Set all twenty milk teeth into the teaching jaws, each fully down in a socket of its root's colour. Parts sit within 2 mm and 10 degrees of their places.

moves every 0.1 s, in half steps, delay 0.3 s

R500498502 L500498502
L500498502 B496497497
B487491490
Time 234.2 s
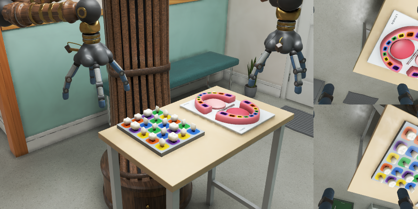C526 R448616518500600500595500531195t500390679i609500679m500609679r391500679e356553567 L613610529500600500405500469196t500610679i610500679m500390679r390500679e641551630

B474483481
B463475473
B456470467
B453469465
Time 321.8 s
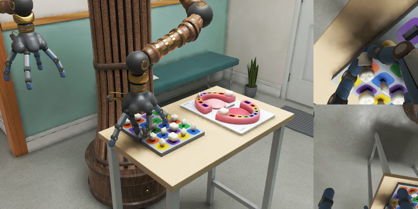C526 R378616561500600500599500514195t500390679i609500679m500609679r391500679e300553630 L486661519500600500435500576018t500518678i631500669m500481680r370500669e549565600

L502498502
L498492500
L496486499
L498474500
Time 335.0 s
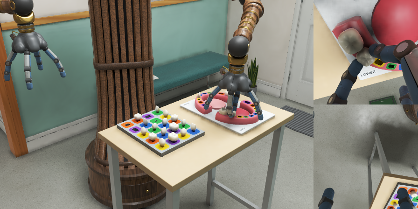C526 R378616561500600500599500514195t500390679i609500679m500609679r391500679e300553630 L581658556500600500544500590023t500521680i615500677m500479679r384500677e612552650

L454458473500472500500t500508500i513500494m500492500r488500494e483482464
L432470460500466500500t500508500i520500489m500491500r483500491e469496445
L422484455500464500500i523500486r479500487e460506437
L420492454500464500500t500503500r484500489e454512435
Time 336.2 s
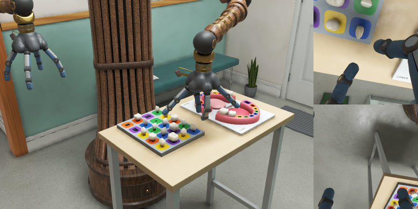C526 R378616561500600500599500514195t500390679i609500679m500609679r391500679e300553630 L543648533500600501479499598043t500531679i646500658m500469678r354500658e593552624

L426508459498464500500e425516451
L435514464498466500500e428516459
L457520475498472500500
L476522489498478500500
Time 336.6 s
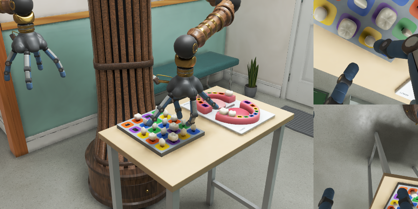C526 R378616561500600500599500514195t500390679i609500679m500609679r391500679e300553630 L523649521500600501449500586043t500531679i646500658m500469678r354500658e575554609

L492514497498486500500
hold
hold
hold
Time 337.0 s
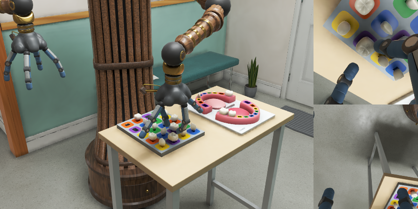C526 R378616561500600500599500514195t500390679i609500679m500609679r391500679e300553630 L516653517500600501435500576043t500531679i646500658m500469678r354500658e567557605

L504518503
L506536503
L504538503
L500528504
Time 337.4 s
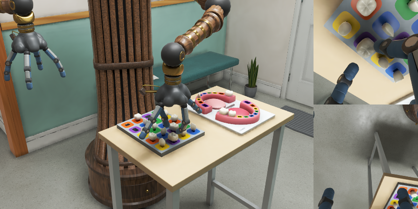C526 R378616561500600500599500514195t500390679i609500679m500609679r391500679e300553630 L516653517500600500435500576043t500531679i646500658m500469678r354500658e567557605

L500514504
hold
hold
L502500502t500497500m500502500
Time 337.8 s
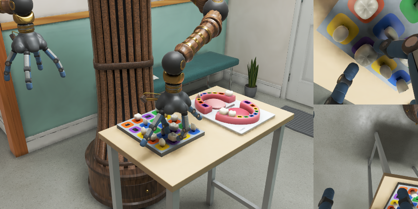C526 R378616561500600500599500514195t500390679i609500679m500609679r391500679e300553630 L517661517500600500435500576043t500531679i646500658m500469678r354500658e565562606

L502502502t500495500m500504500
hold
Lt500495500m500504500
Lt500501500m500504500
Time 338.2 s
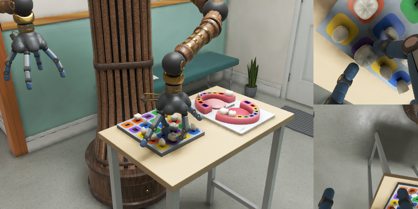C526 R378616561500600500599500514195t500390679i609500679m500609679r391500679e300553630 L517662517500600500435500576039t500529679i646500658m500470679r354500658e565562606

Lt500501500m500504500
Lt500496498m500504498
Lt500488495i497500503m500510494r503500503
L500488502t500484492i492500506m500517490r507500506e495492495
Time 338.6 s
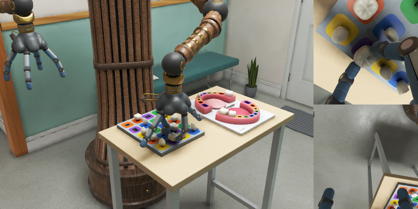C526 R378616561500600500599500514195t500390679i609500679m500609679r391500679e300553630 L517662517500600500435500576035t500527679i646500658m500473679r354500658e565562606

L500478502t500485493i492500506m500519490r509500507e500486496
L502468502t500487493i492500506r510500508e499484494
L502466504i492500506r507500505
L502478504i492500505r504500502
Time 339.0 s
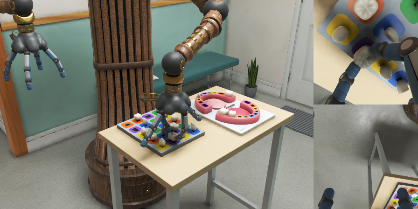C526 R378616561500600500599500514195t500390679i609500679m500609679r391500679e300553630 L517660517500600500435500576031t500524678i640500662m500474678r360500663e565561606

Li492500505r502500501
L502498502i492500505r505500503
Li492500505r507500504
L502494502i491500505
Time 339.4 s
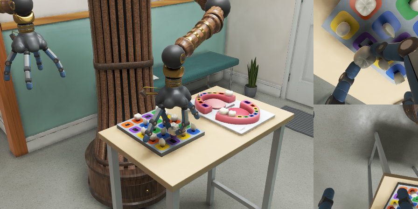C526 R378616561500600500599500514195t500390679i609500679m500609679r391500679e300553630 L517655517500600500435500576031t500524678i630500670m500474678r370500670e567558606

L502478504500502500500
L507460507i494500503r504500502
L523444519500502502500
L543440535500504502500i496500501r504500502e551470522
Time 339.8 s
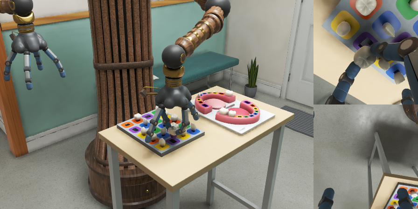C526 R378616561500600500599500514195t500390679i609500679m500609679r391500679e300553630 L517653517500600500435500576031t500524678i620500675m500474678r377500674e568557606

L565454550500504500500e569472540
L578470563500504500500e575482549
L583486568t500488494r502500501e574494559
L585494568502502502500e568498562
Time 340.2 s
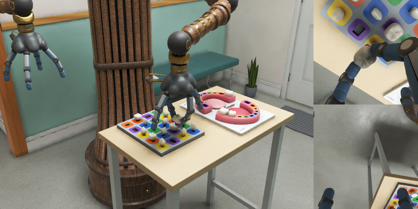C526 R378616561500600500599500514195t500390679i609500679m500609679r391500679e300553630 L523643522500600499437500578031t500524678i616500677m500474678r380500676e576553609

L585500570502504502500e565500564
L585500570502504500500e561500569
L585498568502504500500e555498568
L585500568e551496570
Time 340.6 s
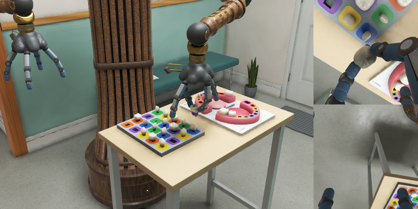C526 R378616561500600500599500514195t500390679i609500679m500609679r391500679e300553630 L541640537500600499439500579031t500524678i615500677m500474678r382500676e593550623

L585500568502504500500e547496571
L585500568e543494571
L583498568502502500500e540494574
L583498568502504500500e536494574
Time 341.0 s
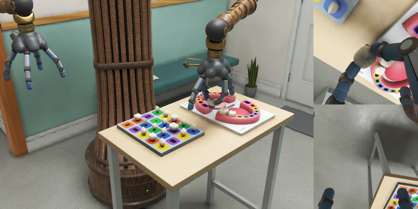C526 R378616561500600500599500514195t500390679i609500679m500609679r391500679e300553630 L562640553500600499442500581031t500524678i615500677m500474678r382500677e610549645

L583500568e532494575
L583500568500502500500e530488577
L583498568500504500500
L583500566
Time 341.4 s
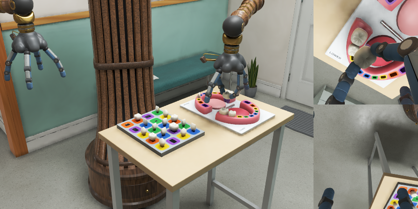C526 R378616561500600500599500514195t500390679i609500679m500609679r391500679e300553630 L579641567500600500444500583031t500524678i615500677m500474678r382500677e617547659

L574504561502504500500m499520490r501500500
L563506553e510492551
L545510537
L527512523500502498500r501500500
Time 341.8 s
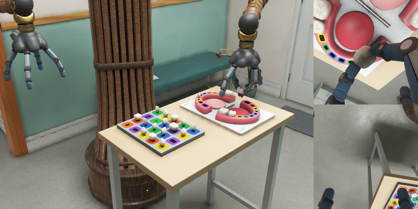C526 R378616561500600500599500514195t500390679i609500679m500609679r391500679e300553630 L599641583499600500446500584031t500524678i615500677m500474678r383500677e624546682

L511508511
hold
L498498502
hold
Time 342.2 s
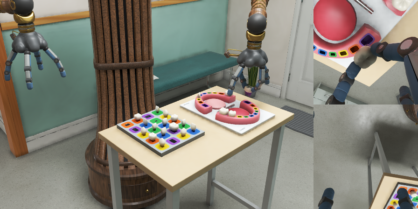C526 R378616561500600500599500514195t500390679i609500679m500609679r391500679e300553630 L606644588500600500448500585031t500524678i615500677m500474678r384500677e625545688

hold
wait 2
L496498500
hold
hold
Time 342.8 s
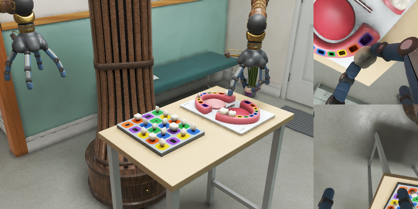C526 R378616561500600500599500514195t500390679i609500679m500609679r391500679e300553630 L606644588500600500448500585031t500524678i615500677m500474678r384500677e625545688

hold
L499510504
L499522504
L499528504
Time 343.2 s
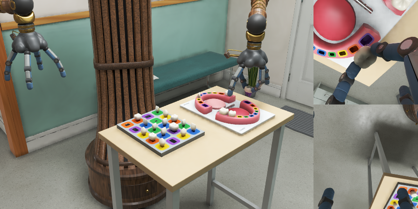C526 R378616561500600500599500514195t500390679i609500679m500609679r391500679e300553630 L606644588500600500448500585031t500524678i615500677m500474678r384500677e625545688

L498530502
L498528502
L498524502e497510488
L498524502500500500500
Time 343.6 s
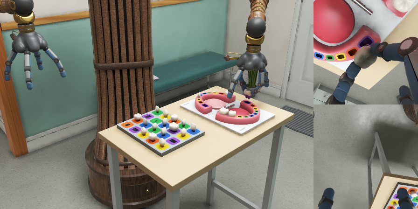C526 R378616561500600500599500514195t500390679i609500679m500609679r391500679e300553630 L605648589500600500448500585031t500524678i615500677m500474678r384500677e624548688

L498524502
L498524502m501520489
L500526504
L500520504
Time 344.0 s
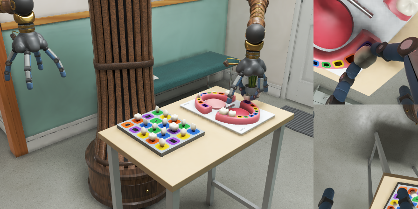C526 R378616561500600500599500514195t500390679i609500679m500609679r391500679e300553630 L605655589500600500448500585031t500524678i615500677m500474678r384500677e623552686

hold
hold
L498502502t500491496m500514493
L498498502t500497499m500505498
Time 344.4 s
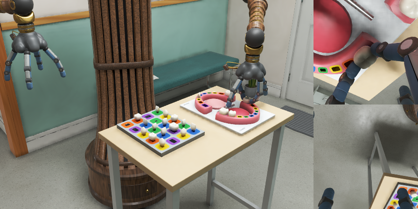C526 R378616561500600500599500514195t500390679i609500679m500609679r391500679e300553630 L605658589500600500447500585030t500525678i615500677m500475677r384500677e623554686

L498488502t500501500m500499500
L498476502t500501500
L498462502t500502499m500499499
L500458502t500503500i502500499m500498500r498500499e506472497
L500472502t500504500i516500492m500497501r485500492e503480494
Li521500489m500497501r483500491
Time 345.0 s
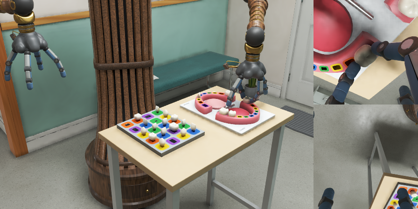C526 R378616561500600500599500514195t500390679i609500679m500609679r391500679e300553630 L605655589500600500448500585033t500526679i615500677m500474678r384500677e623552687

Li517500490r483500490
Li516500489m500498501r485500490
Li511500491r487500490
Li508500493r491500492
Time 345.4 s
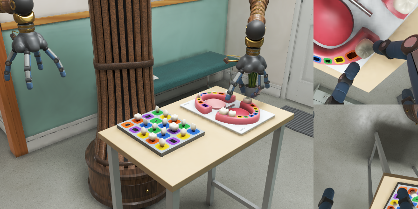C526 R378616561500600500599500514195t500390679i609500679m500609679r391500679e300553630 L605650589500600500448500585040t500530678i631500669m500471678r370500670e624549687

L490492499500504500500t500495500i503500497m500505500r494500495
L473482493500512500500t500490500m500511500
L452480484500520500500t500499500m500504499r499500500
L429484477500526500500t500494497i502500498m500511495r503500503
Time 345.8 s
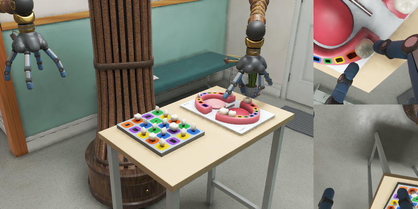C526 R378616561500600500599500514195t500390679i609500679m500609679r391500679e300553630 L605650589500600500448500585041t500530678i641500662m500470679r356500659e624549687

L412490473500530500500t500497500i504500496m500504500r501500500e491494443
L406494472500530500500t500497501m500502501
L406496472500530500500t500499502m500500502
L406498472500530500500t500499500m500503499r499500499e479506430
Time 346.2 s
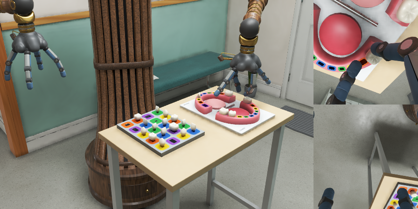C526 R378616561500600500599500514195t500390679i609500679m500609679r391500679e300553630 L593647584500600500463500593024t500523677i641500662m500480677r355500659e623547679

L408498471500530500500t500493496i502500498m500511494r502500502e477504428
L408498471500530502500t500498499i505500496m500502499r499500500e473508429
L406500472500530502500t500495498i503500498m500506497r502500502e471508431
L408498471498530500500t500493497i499500501m500509495r508500506e467504428
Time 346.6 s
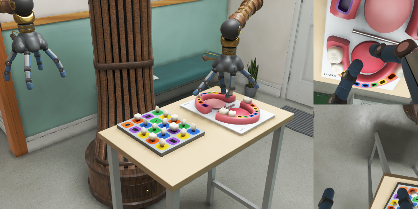C526 R378616561500600500599500514195t500390679i609500679m500609679r391500679e300553630 L575646578500600500482500598021t500521679i641500662m500481678r355500658e620548668

L408498471498528500500t500491495i493500505m500513493r508500506e462506426
L408498471500528500500t500505503i504500496m500492505r496500497e459508427
L408498473500530500500r493500495e455508427
L410498471500530502500r494500495e451506428
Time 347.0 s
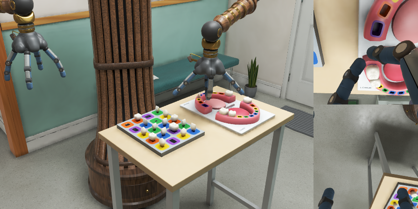C526 R378616561500600500599500514195t500390679i609500679m500609679r391500679e300553630 L554646571500600500506500600006t500514676i642500661m500489674r358500661e614548652

L410498471498530502500e447504428
L408498471498530500500e443502429
L408498471498530500500e439504431
L410498471500528502500e435504434
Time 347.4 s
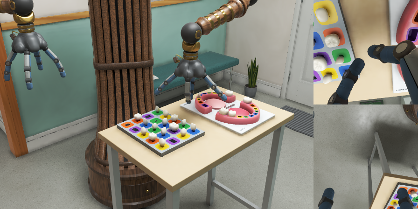C526 R378616561500600500599500514195t500390679i609500679m500609679r391500679e300553630 L534646564500600501528499596017t500519678i645500658m500483678r354500658e605550636

L410500473500528502500
L410502473498530500500
L414508473498530500500
L420514476498530502500e431508452
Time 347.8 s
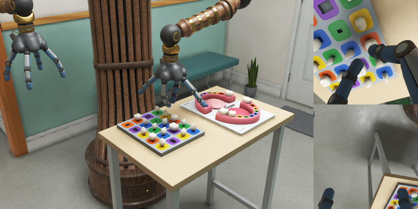C526 R378616561500600500599500514195t500390679i609500679m500609679r391500679e300553630 L511646556500600501551499586019t500519679i646500657m500481679r354500657e588550618

L439522483498528502500
L467526490498522500500
L488520498498514500500
L498508500
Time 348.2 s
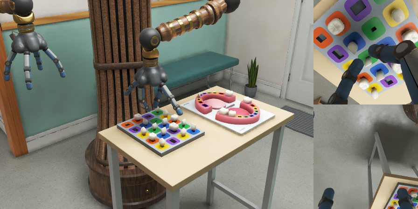C526 R378616561500600500599500514195t500390679i609500679m500609679r391500679e300553630 L492649550500600501570500571019t500519679i646500657m500481679r354500657e574552608

hold
hold
hold
hold
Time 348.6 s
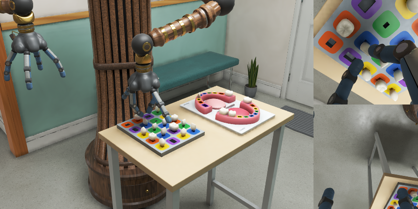C526 R378616561500600500599500514195t500390679i609500679m500609679r391500679e300553630 L489653549500600500576500565019t500519679i646500657m500481679r354500657e571553607

hold
L504498503
hold
hold
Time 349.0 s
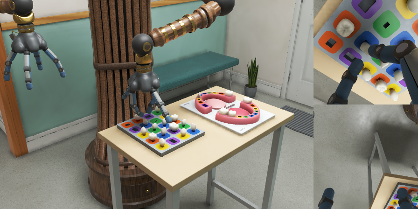C526 R378616561500600500599500514195t500390679i609500679m500609679r391500679e300553630 L489653549500600500576500565019t500519679i646500657m500481679r354500657e571553607

hold
L500508498
L498516496
L498522498
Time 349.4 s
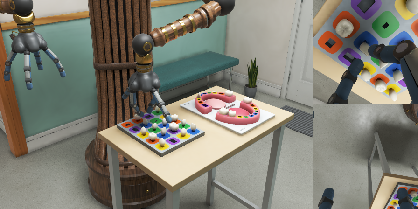C526 R378616561500600500599500514195t500390679i609500679m500609679r391500679e300553630 L489653549500600500576500565019t500519679i646500657m500481679r354500657e572553607

L500526502
L504528503
L504526503
L504516503
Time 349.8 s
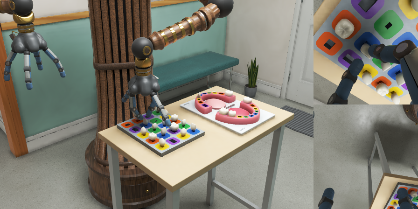C526 R378616561500600500599500514195t500390679i609500679m500609679r391500679e300553630 L488657548500600500576500565019t500519679i646500657m500481679r354500657e570556607

L505508505
Le498498498
hold
hold
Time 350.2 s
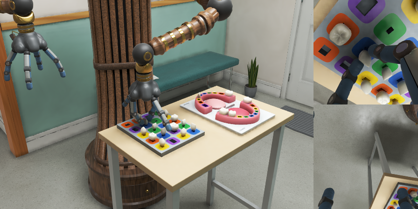C526 R378616561500600500599500514195t500390679i609500679m500609679r391500679e300553630 L489662549500600500576500565019t500519679i646500657m500481679r354500657e570559607

hold
Lt500495500m500505500
hold
Lt500495500m500506500
Lt500499500m500502499
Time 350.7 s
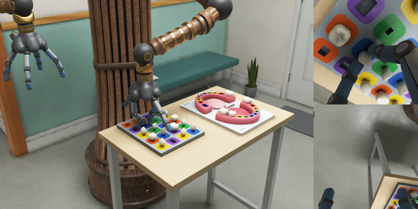C526 R378616561500600500599500514195t500390679i609500679m500609679r391500679e300553630 L489662549500600500576500565018t500519679i646500657m500481679r354500657e570558607

Lt500496498i498500502m500507496r502500502
Lt500492495i494500505m500512492r507500506
Lt500490494i492500506m500515491r507500506
Lt500490494i492500506r508500506
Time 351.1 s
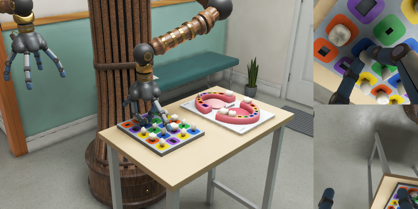C526 R378616561500600500599500514195t500390679i609500679m500609679r391500679e300553630 L489662549500600500576500565011t500516679i646500657m500485680r354500657e570558607

Li492500506r508500506
L500494502i492500505r508500506
L502490502i492500505r508500505
L502488502i492500505r508500505
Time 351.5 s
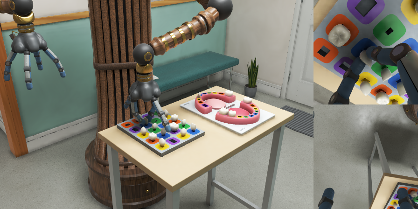C526 R378616561500600500599500514195t500390679i609500679m500609679r391500679e300553630 L489662549500600500576500565009t500514678i638500664m500486678r362500664e570558607

L500480502i493500504r508500505
L500468502i493500504r508500505
L502470502i493500504r509500505
L502484502
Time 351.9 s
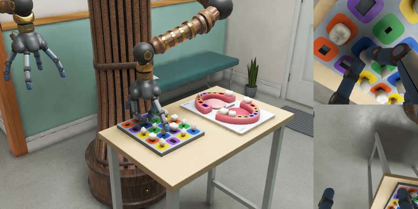C526 R378616561500600500599500514195t500390679i609500679m500609679r391500679e300553630 L489660549500600500576500565009t500514678i628500670m500486678r372500671e570557607

Li494500503
L500498502500502500500i494500503r503500501
hold
hold
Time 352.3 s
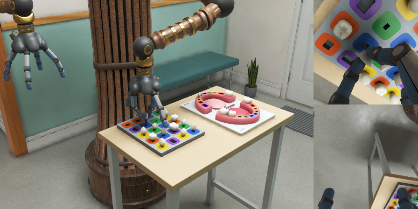C526 R378616561500600500599500514195t500390679i609500679m500609679r391500679e300553630 L489656549500600500576500565009t500514678i621500674m500486678r381500676e571555607

L504480503500490500500
L507458507500480500500e510480501
L521444522500472500500e527470509
L537440538500468500500e547474524
